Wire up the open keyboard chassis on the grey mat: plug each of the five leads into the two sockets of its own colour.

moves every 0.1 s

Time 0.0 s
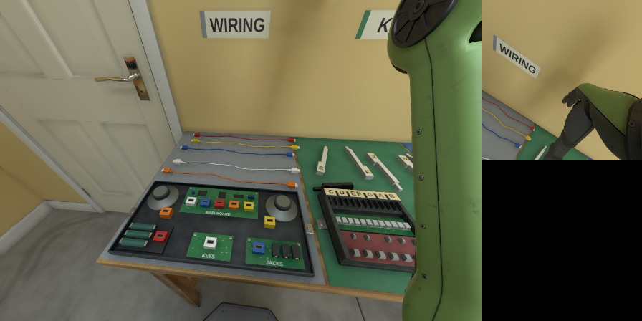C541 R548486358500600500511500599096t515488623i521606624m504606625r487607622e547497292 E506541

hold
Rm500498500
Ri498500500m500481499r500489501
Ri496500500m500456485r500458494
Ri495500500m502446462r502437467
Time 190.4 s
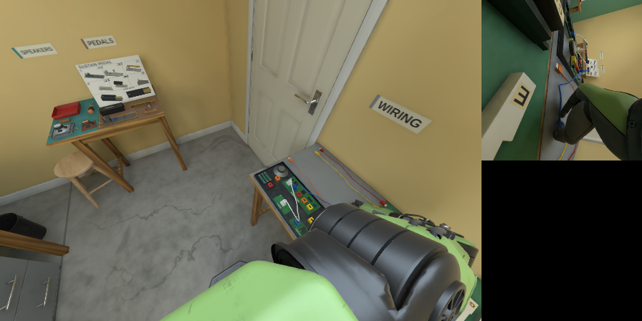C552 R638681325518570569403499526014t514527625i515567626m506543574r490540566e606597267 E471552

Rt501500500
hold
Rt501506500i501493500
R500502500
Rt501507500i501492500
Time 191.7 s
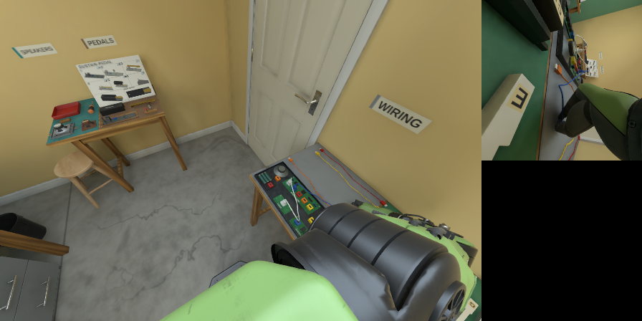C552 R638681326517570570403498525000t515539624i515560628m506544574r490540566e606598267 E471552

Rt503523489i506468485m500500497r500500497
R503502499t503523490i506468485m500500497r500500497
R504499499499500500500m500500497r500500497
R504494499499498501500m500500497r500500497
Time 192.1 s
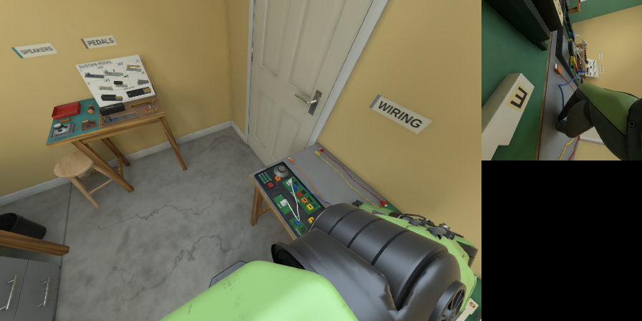C552 R638680325517570569403498525000t514540624i516559627m506544569r490540561e606597267 E471552

R502489499500497502500m500500497r500501497
R500486500500496503500t504516494i504476491m500500497r500501497
R500486500500497503500t503510497i502483494m500500497r500501497
R500490500500498502500m500500497r500501498
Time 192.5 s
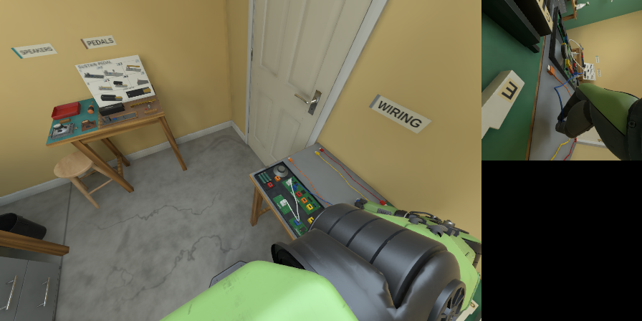C552 R638675325511571570402495521000t514539624i516558627m506544566r490541557e607595268 E471552

hold
R500499500t504513496i503484495m500501498r500501499
hold
hold
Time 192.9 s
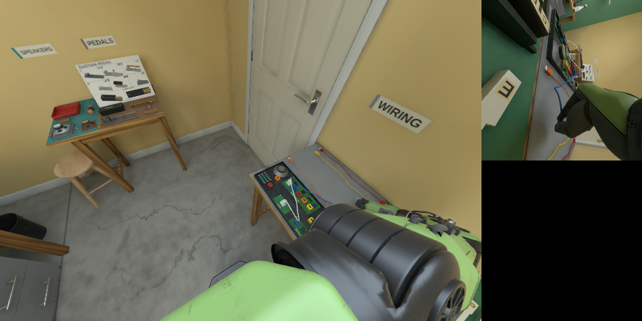C552 R638675325510571570402494520000t515538625i517557627m506545563r490543556e607595268 E471552

hold
hold
hold
R499500500
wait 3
R500497500
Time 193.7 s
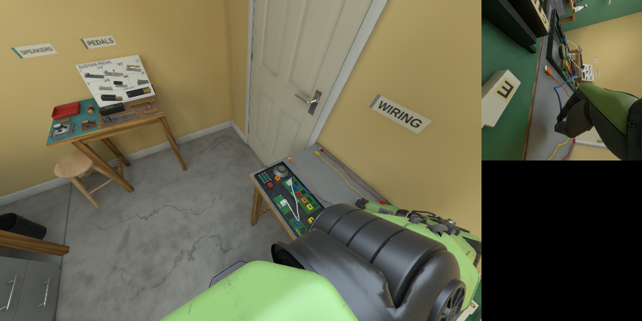C552 R638675325510571570402494520000t515538625i517557627m506545563r490543556e607595268 E471552

R500491500e500492500
R499483500e500484500
R499478500e500480500
R499479499t504514495i501485495r500501500e500480500
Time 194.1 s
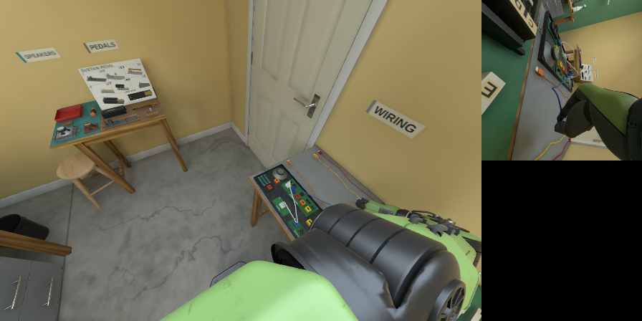C552 R638674325510571570402494520000t515538625i517557627m506545563r490543556e607596268 E471552

R499485499e500487500
hold
hold
hold
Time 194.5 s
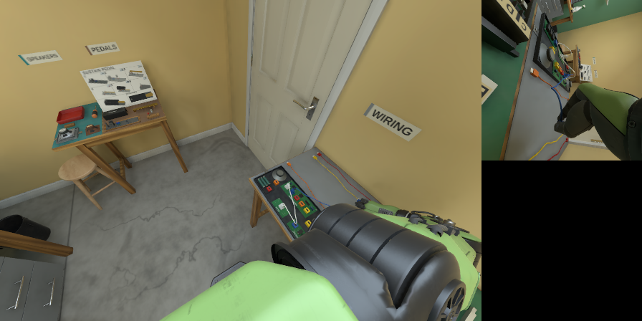C552 R638675325510571570402494520000t516538625i516558627m506545563r490544556e607595268 E471552

hold
hold
R493498514503500502500
R486498528506501504500
R480498540507503506500
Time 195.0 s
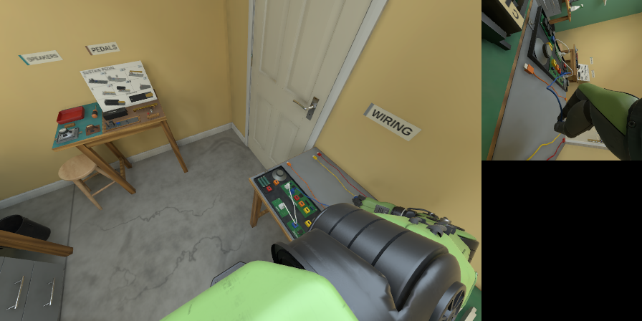C552 R635674331509568573403490521000t516538625i516558627m506545563r490544556e606596270 E471552

R477499544508504506500
R475500547509505506500
R475501547509507506500
R475502547508508506500
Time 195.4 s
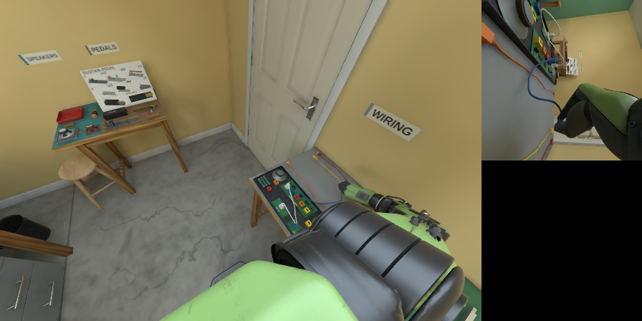C552 R625674351509559580406479526000t516538625i516558627m506545563r490544556e601601277 E471552

R475504547507509505500t502515495i503483494
R475506548507511504500t502517494i503481493
R475507548507512503500t502515495i503484494
R474508548506513503500t502517493i503481493
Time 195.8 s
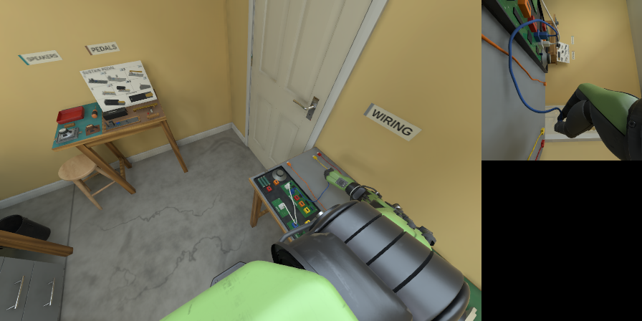C552 R614676371519552584413470538000t516538625i516557627m506545563r490544556e592608285 E471552

R474509548504515502500t503520492i504479492
R475510549502516499500t503522490i504476490
R475511547501516496500t504524489i504473488
R477511539499514493500t506525489i501470486
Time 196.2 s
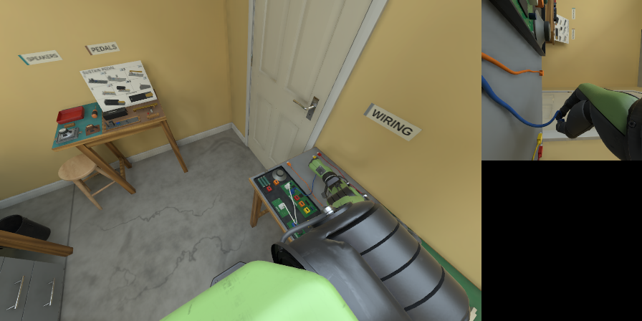C552 R604679392537548580423468555000t513540623i519557627m506545563r490544556e576612299 E471552

R480510529496512490500
R484509520494509491500t509524490i505471487
R487509513493507494500t509525489
R495509506493505497500t509518493i504479491
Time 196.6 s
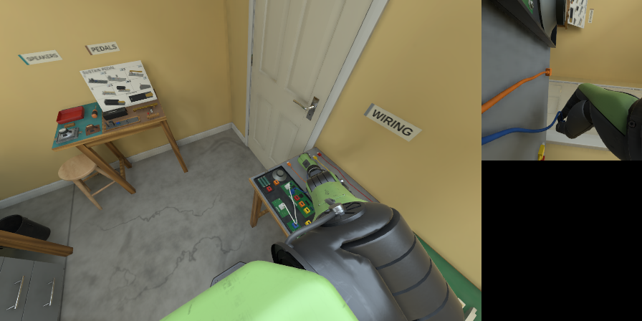C552 R598684401554548569429482568000t513539624i516557627m507545563r490544556e564609311 E471552

R500509501494504498500t507512496i502486495
hold
R500502499499501500500t503513495
hold
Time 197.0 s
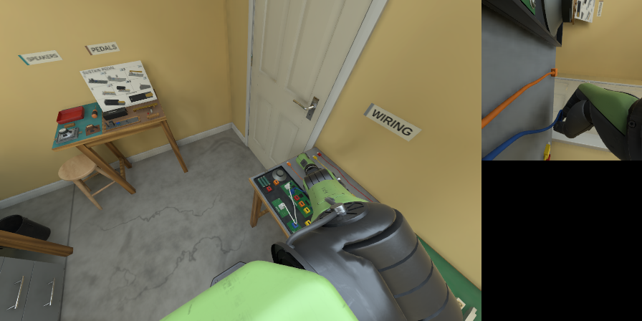C552 R598686401557551564431487571000t518538624i516558627m507545563r490544556e563609312 E471552

hold
R500504502497502500500
R500508503493505499500
R500509502491505499500t500514495
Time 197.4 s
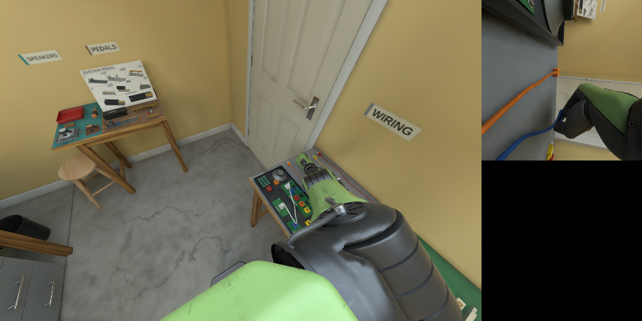C552 R598688401559554560433491574000t518538624i516558627m507545563r490544556e562609312 E471552

R499507501492505499500
R500505499494504499500
R499503500496503499500t501510497i502489497
R499502500497501500500t501503499i501496499
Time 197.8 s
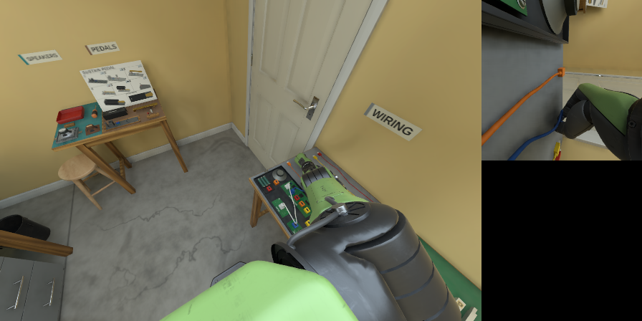C552 R598690401563558551438499578000t516538624i516558627m507545563r490544556e561608313 E471552

Rt500499500i500501500
Rt501498500i500502500
Rt501497500i499503500
Rt501496500i499504500
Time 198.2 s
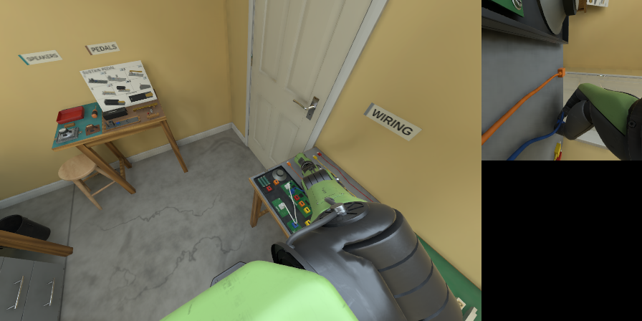C552 R598690401563559551438500578002t516536624i516560627m507545563r490544556e562610312 E471552

Rt500488500i499511498m500499505r500498504
Rt500486500i500507499m500499504r500497506
Rt500487500i500504499m500499507r500497507
Rt500492500m500500505r500499505
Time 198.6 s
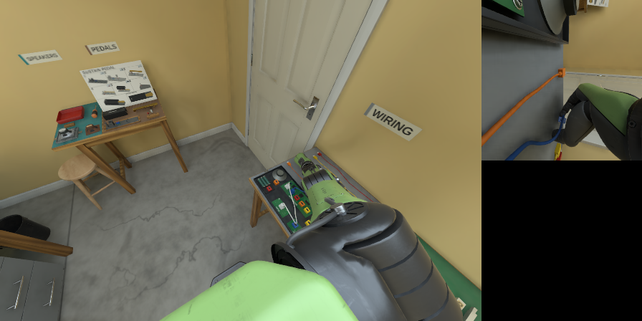C552 R598691401563559551438500578018t515523624i515568626m507543568r490540562e562610312 E471552

R500499499501500500500i500499500r500500504
R499496499504497500500m500500502
R498493499508494501500t500502500m500500502
R499490497511492502500t500505501m500500502
